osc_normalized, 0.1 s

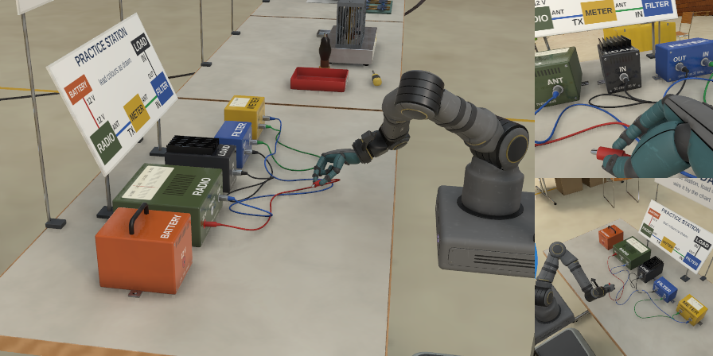R 464 -54 60, 42 65 -63, 84 -54 0, 1, tips 14 30 104, 13 49 105, 5 38 53. Base. Camera 293 1634 821, 16 -90 -41, -98 -18 1

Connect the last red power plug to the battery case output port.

[0.070, -0.003, 0.016, -0.005, 0.005, -0.095, 1.00, 0.000, 0.013, -0.006, 0.000, -0.013, -0.006, 0.000, 0.000, 0.000, 0.000, 0.000, 0.000]
